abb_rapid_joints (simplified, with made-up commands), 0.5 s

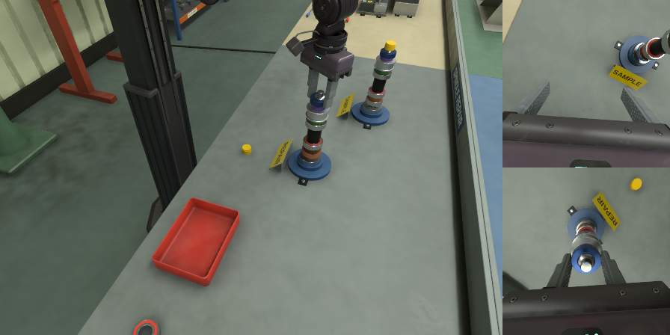R joints 88 16 -110 88 -69 -1 98, 466 -40 1044, 0 0 -100, -90 44 0, 43. L joints -18 -2 10 122 47 -82 -28, 380 365 1020, 30 17 -94, 50 -87 0, 110. Torso joints 947. Base. Camera 648 -691 1477, -35 61 -71, 88 48 -1
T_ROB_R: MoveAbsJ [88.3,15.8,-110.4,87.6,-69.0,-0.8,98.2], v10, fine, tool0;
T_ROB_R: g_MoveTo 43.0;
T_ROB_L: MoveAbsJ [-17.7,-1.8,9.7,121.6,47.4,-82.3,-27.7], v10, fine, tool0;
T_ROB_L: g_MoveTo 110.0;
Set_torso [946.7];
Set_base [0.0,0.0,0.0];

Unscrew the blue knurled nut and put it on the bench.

T_ROB_R: MoveAbsJ [95.7,12.6,-120.4,89.5,-61.0,5.8,41.3], v80, fine, tool0;
T_ROB_R: g_MoveTo 33.1;
T_ROB_L: MoveAbsJ [-17.8,-1.3,9.4,121.8,47.6,-82.7,-27.4], v10, fine, tool0;
Set_torso [945.4];
